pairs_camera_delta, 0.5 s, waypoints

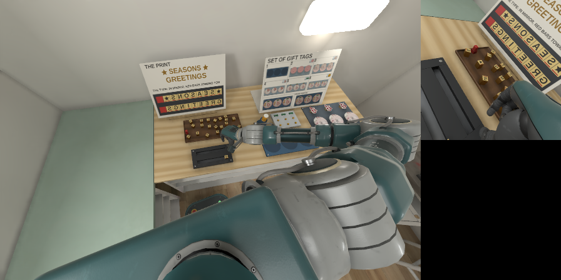R 80 12 728, -6 49 87, -63 -69 35, 10, tips 15 29 124, 15 65 126, 7 42 69, -10 40 62, -22 40 55. Base. Head -20 64. Camera 1521, 0 -44 -90

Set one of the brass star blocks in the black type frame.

position x=-5 y=-65 z=+35 rotation rx=-4.4 ry=-16.8 rz=-24.1 grip=-1 thumb thumb_x=+0 thumb_y=+0 thumb_z=+0 index index_x=+0 index_y=-1 index_z=+0 middle middle_x=+0 middle_y=+1 middle_z=+5 ring ring_x=+0 ring_y=+0 ring_z=+4 little little_x=+0 little_y=-1 little_z=+5 | base forward=+0 left=+0 turn_left=+0.0
